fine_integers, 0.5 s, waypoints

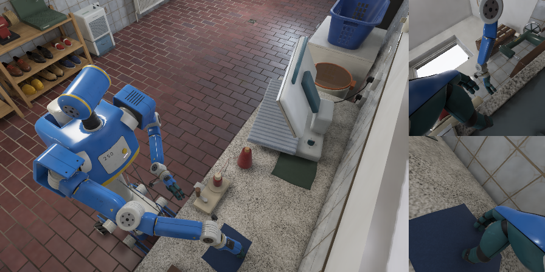R 778 -6 20, -1 0 -100, 97 26 -1, 57, tips 15 11 124, 21 82 126, 4 83 125. L 416 80 5, 85 -24 -47, -45 13 -88, 68, tips 15 -5 124, 21 -88 126, 4 -88 125. Base. Camera 874 -344 1256, -36 52 -77, 83 55 -1
77838,-572,2032,-19099,-24903,76,5676,1525,1088,12432,2109,8247,12550,419,8282,12540,41567,8032,468,-13595,18057,-10833,6781,1476,-549,12440,2111,-8812,12567,422,-8848,12537,0,0,0

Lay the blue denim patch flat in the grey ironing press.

77814,-597,1537,-19113,-24901,87,5686,1540,1062,12433,2102,8241,12546,416,8277,12544,41571,8029,470,-13594,18056,-10836,6803,1461,-565,12467,2106,-8783,12593,420,-8913,12534,0,-12,0
